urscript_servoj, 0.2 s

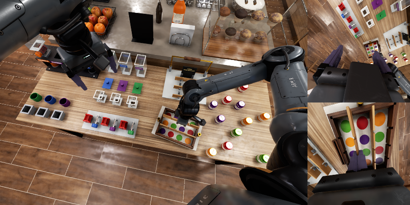R joints 61 63 -101 120 -63 -29 109, 295 -293 840, 0 0 -100, -52 85 0, 4. L joints 127 -6 -114 70 -78 44 163, 508 -49 1244, 0 0 -100, 0 -100 0, 94. Torso joints 735. Base. Camera 207 -36 1605, 32 -24 -91, -60 -80 0
servoj([1.0634, 1.1038, -1.7603, 2.0962, -1.0960, -0.5036, 1.9094]) # right
rq_move(243) # right
servoj([2.2209, -0.1116, -1.9882, 1.2166, -1.3573, 0.7724, 2.8428]) # left
rq_move(0) # left
set_torso([0.735])
set_base([0.000, 0.000, 0.0000])

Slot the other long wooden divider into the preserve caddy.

servoj([1.0499, 1.1066, -1.7630, 2.0907, -1.0693, -0.5199, 1.8988]) # right
rq_move(254) # right
set_base([0.000, 0.000, -0.0003])
